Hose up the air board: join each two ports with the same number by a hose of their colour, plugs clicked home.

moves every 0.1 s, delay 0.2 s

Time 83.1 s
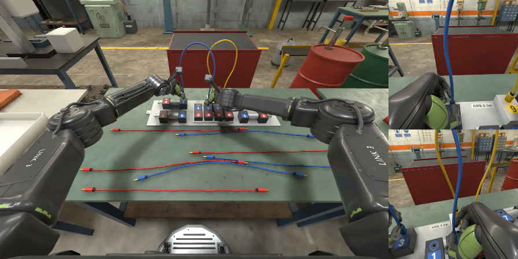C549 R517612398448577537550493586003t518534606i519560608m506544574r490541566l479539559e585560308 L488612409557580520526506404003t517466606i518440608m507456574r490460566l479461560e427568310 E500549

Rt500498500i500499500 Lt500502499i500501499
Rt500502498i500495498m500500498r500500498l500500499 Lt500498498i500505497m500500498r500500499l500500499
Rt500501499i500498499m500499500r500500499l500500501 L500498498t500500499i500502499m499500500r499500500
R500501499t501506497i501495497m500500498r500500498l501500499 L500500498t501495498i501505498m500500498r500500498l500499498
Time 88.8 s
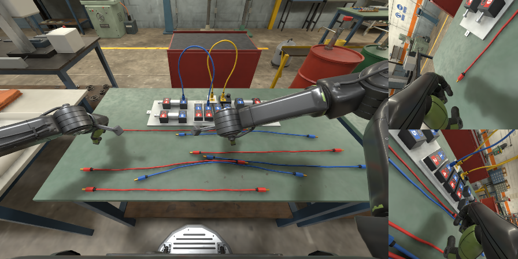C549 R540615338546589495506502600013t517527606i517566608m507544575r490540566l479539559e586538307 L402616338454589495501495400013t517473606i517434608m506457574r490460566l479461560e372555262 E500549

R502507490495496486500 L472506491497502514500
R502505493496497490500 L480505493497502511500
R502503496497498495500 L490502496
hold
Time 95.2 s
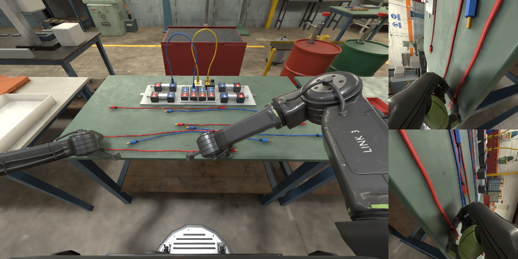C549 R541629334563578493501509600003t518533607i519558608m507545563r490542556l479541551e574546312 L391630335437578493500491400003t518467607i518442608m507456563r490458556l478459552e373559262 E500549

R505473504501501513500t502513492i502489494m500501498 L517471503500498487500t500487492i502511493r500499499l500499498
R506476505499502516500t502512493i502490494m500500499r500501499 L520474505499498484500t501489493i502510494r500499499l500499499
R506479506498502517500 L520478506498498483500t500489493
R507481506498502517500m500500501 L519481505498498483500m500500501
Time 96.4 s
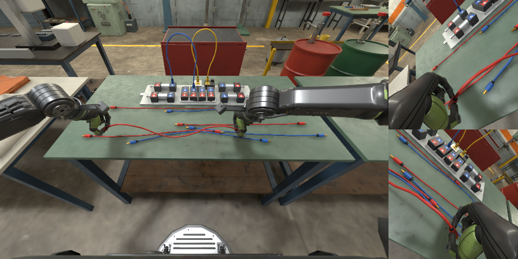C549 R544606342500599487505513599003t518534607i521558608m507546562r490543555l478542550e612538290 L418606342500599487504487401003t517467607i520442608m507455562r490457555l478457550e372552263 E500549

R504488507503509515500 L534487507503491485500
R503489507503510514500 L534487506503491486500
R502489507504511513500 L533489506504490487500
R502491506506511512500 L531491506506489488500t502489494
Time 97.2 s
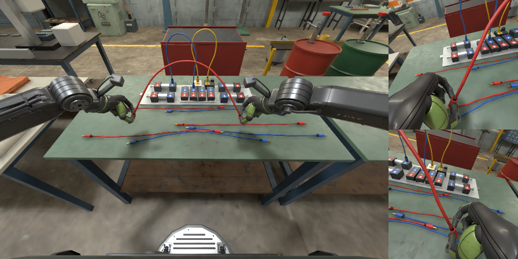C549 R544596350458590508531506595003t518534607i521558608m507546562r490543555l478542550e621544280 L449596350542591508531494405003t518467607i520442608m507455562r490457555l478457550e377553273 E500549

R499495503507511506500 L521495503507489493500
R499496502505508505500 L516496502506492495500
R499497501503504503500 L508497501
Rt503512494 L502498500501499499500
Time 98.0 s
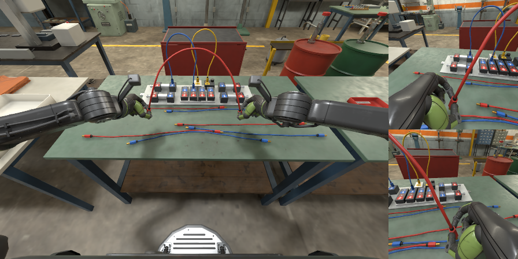C549 R543594352452584526547500588003t519534607i521558608m507546562r490543555l478542550e621547280 L459594352548584526547500412003t518467607i520442608m507455562r490457555l478457550e381556279 E500549

hold
L499500499
hold
hold
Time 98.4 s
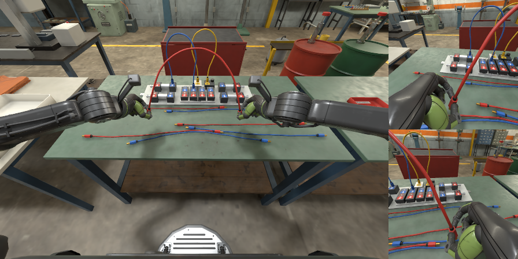C549 R543594352452584526547500588003t520534607i521558608m507546562r490543555l478542550e621547280 L459594352548584526547500412003t518467607i520442608m507455562r490457555l478457550e380556279 E500549

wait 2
B503502500
B510508500
B521517499
B532525499
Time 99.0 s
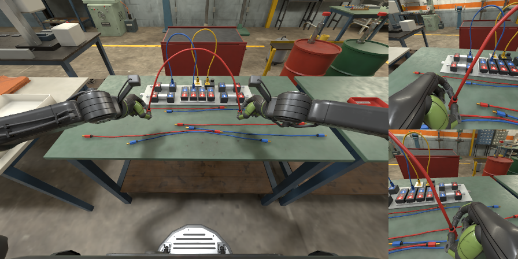C549 R543594353451584526547500588003t520534607i521558608m507546562r490543555l478542550e620547281 L459594353548584526547500412003t518467607i520442608m507455562r490457555l478457550e379556281 E500549

R495501504 B541531499
B546535499
B548537499
B546535499
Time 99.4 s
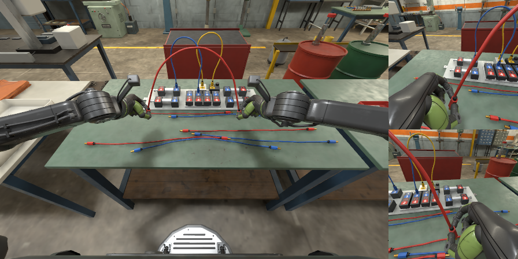C549 R543594353452584526547500588003t520534607i521558608m507546562r490543555l478542550e619547283 L458594353548584526547500412003t518467607i520442608m507455562r490457555l478457550e378557282 E500549

B541531499
B533526499
B524519500
B514510500
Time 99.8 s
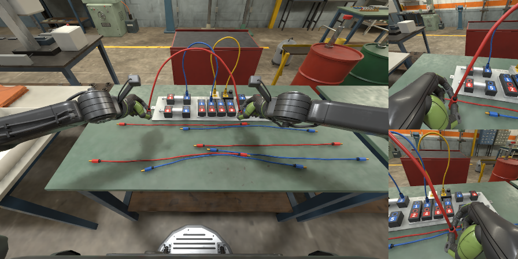C549 R544594352452584525547500588003t520534607i521558608m507546562r490543555l478542550e622547278 L459594352549584525547500412003t518467607i520442608m507455562r490457555l478457550e381556278 E500549

hold
hold
hold
hold
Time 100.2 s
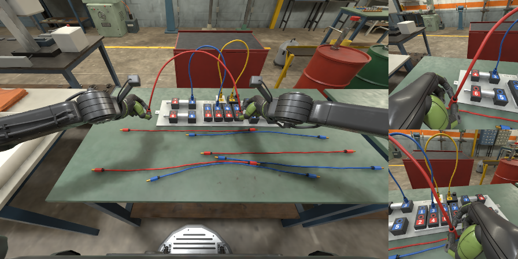C549 R544594351452584525547500588003t520534607i521558608m507546562r490543555l478542550e623547278 L460594351549584525547500412003t518467607i520442608m507455562r490457555l478457550e381556278 E500549

hold
hold
Lt502489495r500500501
hold
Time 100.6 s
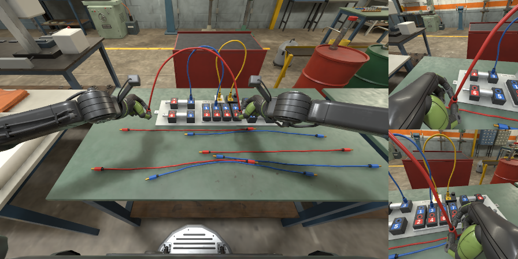C549 R543594353452584525547500588003t520534607i521558608m507546562r490543555l478542550e621547280 L459594352548584526547500412003t518467607i520442608m507455562r490457555l478457550e380556279 E500549

hold
hold
hold
hold
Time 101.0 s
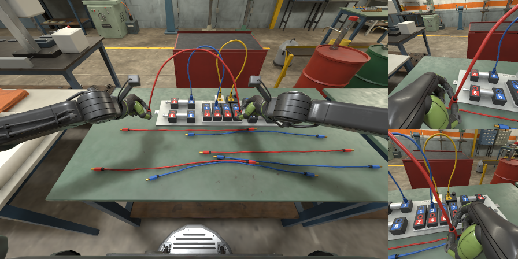C549 R543594352452584526547500588003t520534607i521558608m507546562r490543555l478542550e621547280 L459594352548584526547500412003t519467607i520442608m507455562r490457556l478457550e380556279 E500549

R500500503501501500500 L499501511501503500500
R500502507501502500500t501511494i499491495 L498502525501505500500
R499503511502503500500t502511494 L496503538502508499500t502490495
R499503514502504499500i500492496 L495504547502510499500
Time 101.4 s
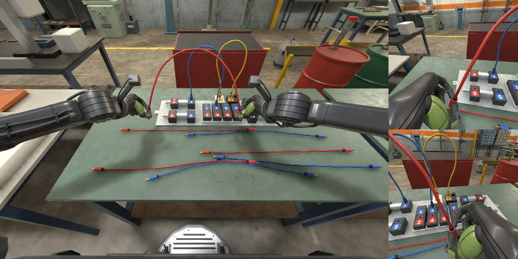C549 R543594354452583527548499588003t520534607i521558608m507546562r490543555l478542550e621547281 L459595356549584525544501410003t519467607i520442608m507455562r490457556l478457550e381557281 E500549

R499504515502504499500t501510495 L495505551502511499500t502488493i501511493l500501501e515500519
R500503516503505500500i501493497 L496504552503511499500t501486492i501513492e518499521
R499504516503505500500 L497504551504510500500t501484491i502514491e522501523
R497506517503504499500 L500506550503509500500t501482490i502516490l501500500
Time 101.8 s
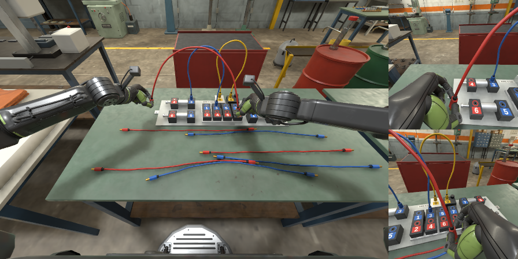C549 R543596360454583531553497585003t521533607i518558608m507546562r490543555l478542550e617548285 L457597377554582519530502405003t520467607i519443608m507455562r490457556l478458551e388557288 E500549

R492511523502503499500 L508510545502507500500t502481489i501517488
R487514528 L517514540502504499500i502517488
R483517529501501500500 L523519532501502500500i503517489
R482519527t500512493i502491495 L525520523
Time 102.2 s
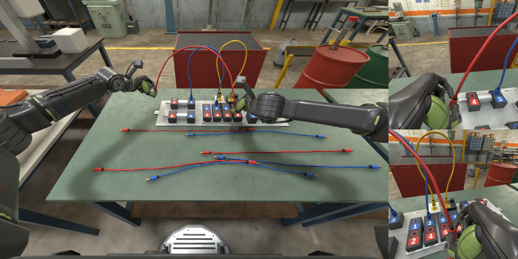C549 R540602372457582537557494582003t521533607i518558608m507546562r490543555l478542550e610552293 L460602400557581515517506402003t520467607i518443608m507455562r490457556l478458551e402561300 E500549

R481518522t500514492i502489494l500500501 L526518515501500500500
R482514518t500515491i503488493 L524516510
R483509514t500517490i503486492 L521511506t501483490i503515490
R484504511t500516491 L519505503t500487493i502511493r499499499l500500499
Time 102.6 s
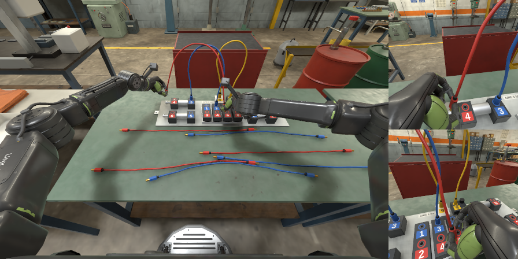C549 R532609381457582537557494582003t520533607i519558608m507546562r490543555l478542551e600557300 L470610407557581514516506402003t520467607i519443608m507455562r490457556l478458551e416566306 E500549

R487502508t501511494i496490494m500500499l500500499 L516502501t500491495i502508496m500500499
R491500506t502509495i500492496 L512501500
Rl501500500 Li499508495
R498498499m500499501 L502499498m500500501l500500501
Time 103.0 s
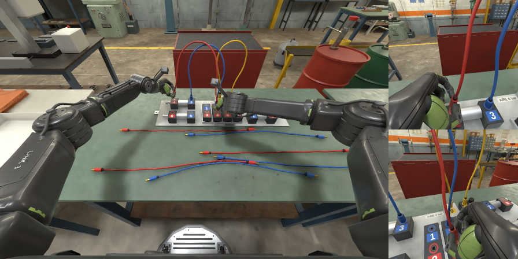C549 R526612386457582537558493581003t519534607i518558608m507546562r490543555l478542550e593558304 L477613409557581515517506402003t519467607i521443608m507455562r490456555l478458550e422567309 E500549

hold
hold
hold
hold
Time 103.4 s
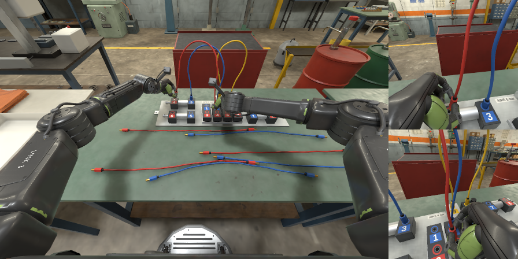C549 R525612387457582537558493581003t520534607i518558608m507545562r490543555l478542551e593558304 L478613410557581515517506402003t519467607i519442608m507455563r489456556l478458551e423567309 E500549

L500498498
hold
hold
Rt499509495 L499498498
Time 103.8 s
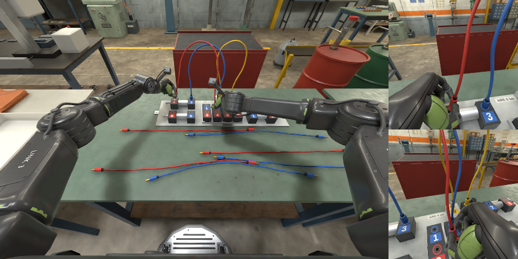C549 R525612387457582537558493581003t520534607i518558608m507545563r490543555l478542551e593558304 L478613409557581515517506402003t519467607i519442608m507455563r489456556l477458551e423567309 E500549

hold
L500498498
hold
hold
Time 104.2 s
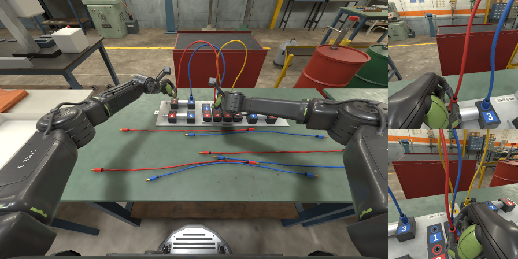C549 R525612387457582537558493581003t519534607i518558608m507545563r490543555l478542551e593558304 L478613409557581515517506402003t519467607i519442608m507455563r489456556l477458551e422567309 E500549

R501500499 L500500499
R503501499 L499502500
R503503499 L499504499
R502505498 L499505498t499492496i501508496r500501500
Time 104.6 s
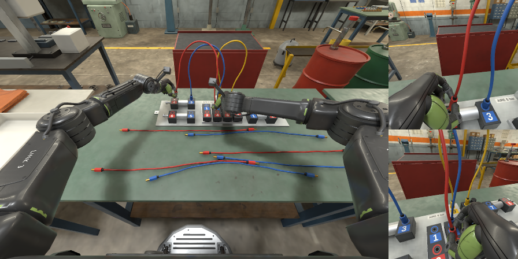C549 R526612387457582537558493581003t519533607i518558608m507545563r490543555l478542551e593558304 L478614410557581515517506402003t519467607i519442608m507455563r489456556l477458551e423568309 E500549

R502506498 L499505498
R502506497 L498506498e503502501
R502505497e500500500 L497504497
R503504497t499510495i502491496r500500501 L496502498
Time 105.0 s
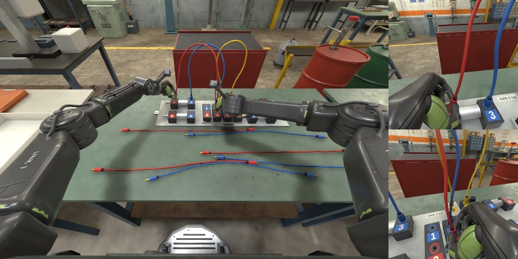C549 R527614387457582537558493582003t519533607i518558608m507545563r490543555l478542551e594560304 L478616410557581515517506402003t519467607i518442608m507455563r490457556l478458551e423569309 E500549

R503502497t499512494i502490495 L496502498t500490495i502510495
R504503496t499514492i502488493 L495502498t500488493i502511493
R504503497t499515491i502487492 Lt500486492i503513492
Rt500517490i503485491 L497502498t500484491i503514491
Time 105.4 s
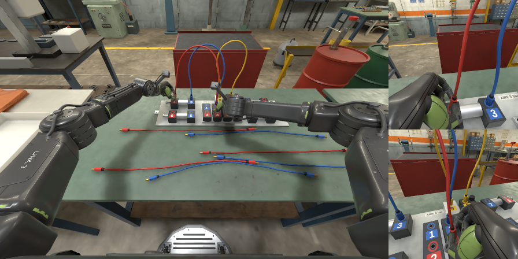C549 R528615386457582538558493581003t519533607i518558608m507545563r490543556l478542551e595559304 L476617410557581515517507402003t519467607i518442608m507455563r490457556l478458551e423569309 E500549

Rt500518489i503484490 Lt500483490i503516490
hold
R502502499 Li503516490
hold
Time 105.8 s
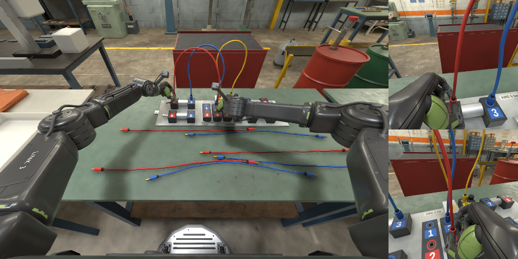C549 R528615386456582538557493582003t520533606i519558608m507545563r490543556l478542551e595559304 L476617410557581515517506402003t520467607i519443608m507455563r490457556l478458551e422569309 E500549

Rt500522486i504480487 Lt500478486i503519486l501500500
R502503499t501526482i505477483 L497502498t501474483i505522483
R503504499 L497503498t501474482i505523482
R503506499 L497505499t501473482
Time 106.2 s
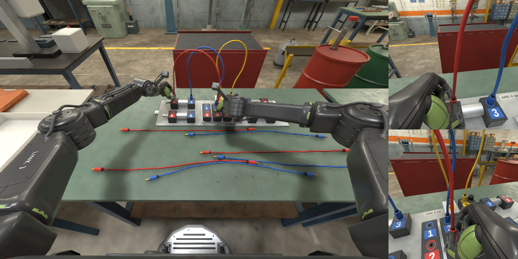C549 R528615386456582538557493582003t520534607i519558608m507545563r490543556l478542551e595559304 L476617410557581515517506402003t520467607i519443608m507455563r490457556l478458551e422569309 E500549

R502509499 L497508499i505524482
R502511499 L497510498499500501500
R502512499 L499508499t500473481
Ri505477482 L499507499
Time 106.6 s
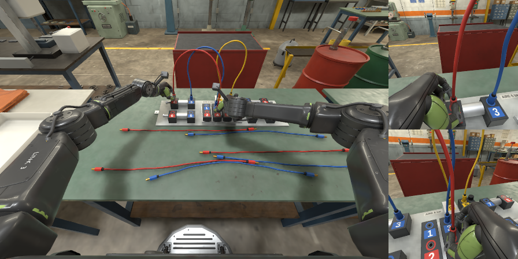C549 R528616386456582538557493582003t520534607i518558608m507545563r490543556l478542551e595560304 L475618410557581515517507402003t520467607i519443608m507455563r490457556l478458551e423570309 E500549

hold
R502508500498500499500
hold
hold
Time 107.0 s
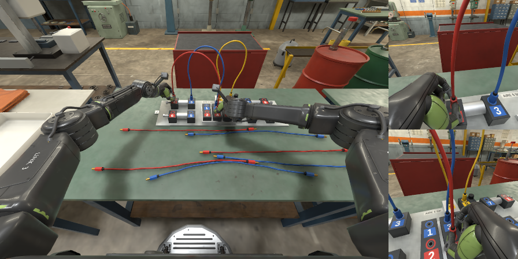C549 R528616386456582538557493582003t521534607i519558608m507545563r490543556l478542551e595560305 L475618411557581515517507402003t520467607i519443608m507455563r490457556l478458551e423570310 E500549

hold
R502505499t500524484i504478484 L500505498t500476483i505522484
R501503498500500500500t499512494i502489494 L501503498t499488494i502511494
R500501498t500499500i499500500 L501501498t500501500i500500501
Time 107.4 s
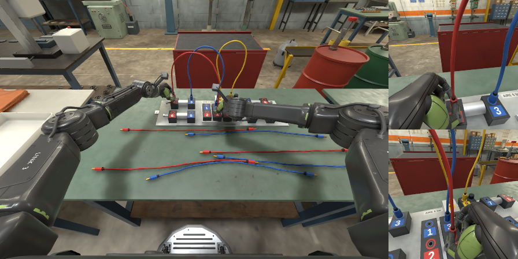C549 R528616387456582537557493582003t520534607i519558608m507545563r490543556l478542551e595560305 L475618411557581515517507402003t520467607i519443608m507455563r490457556l478458551e423570310 E500549

R500500498t500497500i499502500 Lt500503500i500498500
Rt500495500i499505500 Lt500505500i499495500
Rt499494502i499507500m500499504r500499502l500499501 Lt499506501i499493499m500501504r500501502l500501501
Rt498498500m500498507r500500504l501498505 Lt498502500i499494500m500501506r500502506l501502505
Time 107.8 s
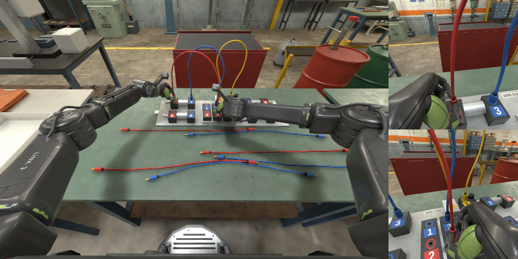C549 R528617385456582537557494582005t521532607i518559608m507545563r490543556l478542551e595560303 L475619410556581514517506402006t520469607i519441608m507455563r490457556l478458551e422570308 E500549

R500498498501500500500i500502500m500498507r500499504l500499504 L500497497t498499499i500497500m500500506r500501505l500501504
Rt498502499m500500506r500497504l501498504 Lm500500506l501502504
Rm500501505r500498504l501498503 Lt499499499i500501500m500501505r500500502l501502503
Rr500499505l501499503 Lm500501504r500500502l501501503
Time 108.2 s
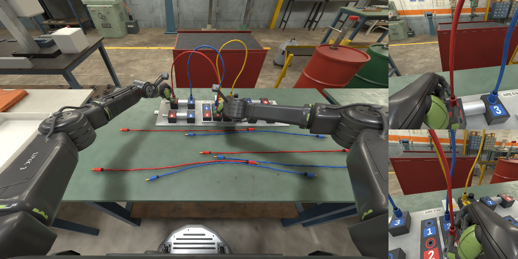C549 R528617385456582537557493582010t519528607i518565608m507542570r490542560l478540555e595560303 L475619409557581514517506402011t519472607i518435608m507456569r490459561l478460555e422570308 E500549

Lr500500502
R499498499l500500501 Lr500500502
Rl500500501 Lr500500502l500500501
Ll500500501
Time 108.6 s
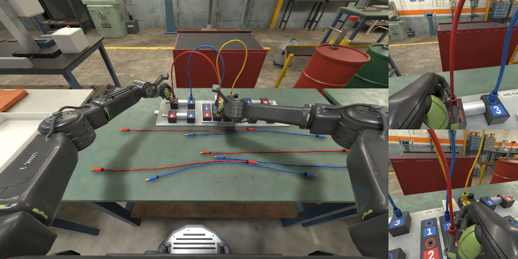C549 R528617385456582538557493582010t518530607i518565608m507544574r490540565l479539558e595560303 L475619409557581514517506402010t518471606i518436608m507457574r490459564l479461558e422570308 E500549

Lr500501501
hold
Lr500501501
R499495499 L500492498
R497486500500501500500 L501482498501499500500
R497484500t500505500i500495500 L501480498t499495500i500505500
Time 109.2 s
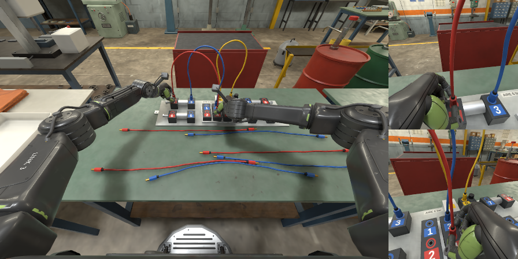C549 R528616385456582538557493582010t518530607i518565608m507544574r490540566l479539559e595559303 L475618409556581514517506402010t518471606i518436608m507457574r490460566l478461559e422569308 E500549

R498491499499500499500 L500489498
Ri500495500 L500497498t500496500i500504500
R500500500500500500500 Li500502500
Lt500499500
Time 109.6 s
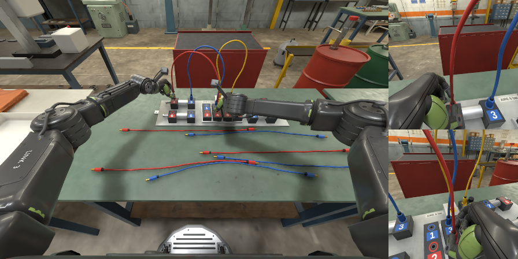C549 R527612385457582537558493581003t518534607i518560608m507544574r490540566l479539559e595557304 L475613409556581516518507402003t517467606i518440608m507457574r490460566l478461559e420567308 E500549

Rt500500498i501497498 Lt500501499i500502499
Rt500501500i500500499 Lt501497498i501506497m500500498r500500498l501499499
Rt500502498i500496498m499500499r500500499 Lt500499499i500502499m499500500r501500500l501499500
R500501499t501506497i501493497m500500497r500500497l500501498 L500501498t501495498i501504498m500500498r500500498l500499499
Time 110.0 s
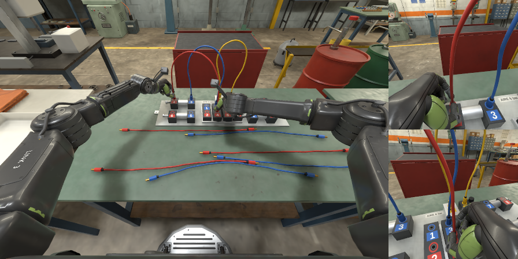C549 R527612385457582537558493581001t518535606i519558607m507544574r490540566l479539559e595557304 L476613409556581515517507402002t517466606i518442607m507457574r490460566l478461559e420567308 E500549

R500505499t500500501i500501501m500500501r500500501l500500501 L500505498t500500501i500497502m500500502r500500501l500500501
R500507498m500500502 L500507498i499497502
R501507497t499499502i499503502r500500502 L501507499t499501502i499496502
R501507498499500499500t499502500i500496499m500500499r500500499l500500499 L502507499t499497500i500504499m500500499
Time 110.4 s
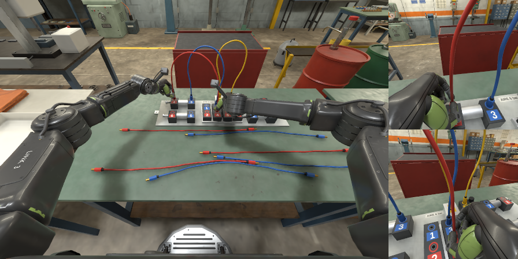C549 R527613386457582538558493581000t518536605i519557607m507543573r490540565l478539559e594558304 L475614409556581516518507402000t518464605i519443607m506457574r490460565l479461559e421568308 E500549

R501510499t500506497i502492496m500500497r500500497l501500497 L502510498t500493498i502509496m500500497r500500497l500500497
R501513500t500510495i502488494 L501514498t500490495i502512493l501500497
R501518500m500500497r500500497l501501497 L501519499498500501500i502511494m500500497r500500497
R501521499498501499500m500500497r500500497 L501522499t500490496m500500497r500500497l501499498
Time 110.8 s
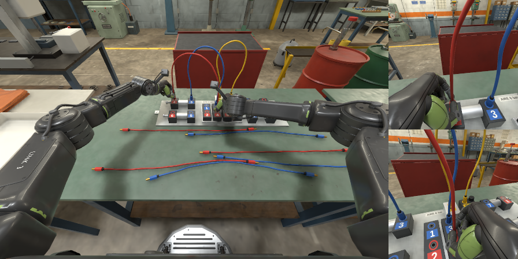C549 R527614386457582538557493582000t520538604i519557606m506544572r490540564l479539558e594559305 L476614410557581517518508402000t519463604i519443607m506457572r490460564l479461558e422569309 E500549

R501524498m500500497r500500497l501500498 L500522499498501502500m500500497l500500498
R501525498i502490496m500500497r500500497l500500498 L500523499497501502500m500500497r500500497l500500498
R500521499497500499500 L500523499m500500497r500500497l500500498
Rm500500497r500501497l500500498
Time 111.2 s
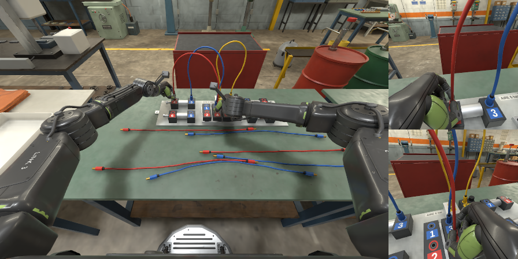C549 R527615388458582539558492581000t520538604i519557606m507544569r490540561l479539555e593560306 L476616412557581516517508402000t520463604i519443606m506457569r490460561l479460555e424570311 E500549

Lm500500497r500499498l500499498
Rm500500497l500501498
Rr499501498
Lm500499498r500499498l500499499
Rm500501499r500501499l500501499
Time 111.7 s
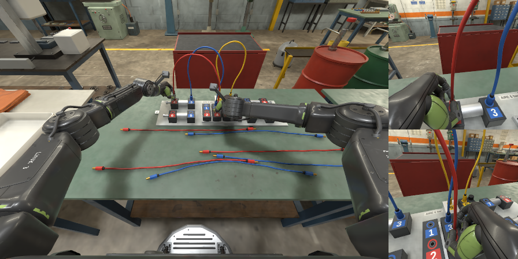C549 R527615388458582538558492581000t521538603i520557605m507544564r490541557l478540552e593560307 L476616412556581516517508402000t520463604i519443606m507456564r490459558l479459552e424570311 E500549

hold
R501516500m500501499r500502499 L500518499498500501500r499498499
R501510500498500500500r500501500 L500511499m500499500r499499500
R501504500499500501500t498506498i500492497m500500501r500500501l500500501 L500505500498500500500t499493498i501508497m500500502r500500501l500500501
R501499500t497500501i499499500m500499506r500497503l501498503 L499499500499500499500t498499500i500501499m500501506r500503503l501502503e496495500
